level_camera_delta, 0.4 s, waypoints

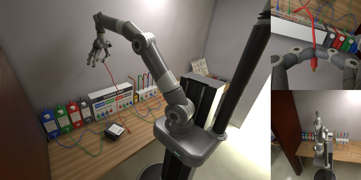R -261 257 927, -12 99 0, -62 -7 -78, 0, tips 0 -15 158, 30 94 176, 0 7 161, -30 95 176. Base. Camera 841, -1 48 88, 100 1 0

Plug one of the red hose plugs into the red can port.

R500500500t500517489i500500500m500473479r500500500 B500500500
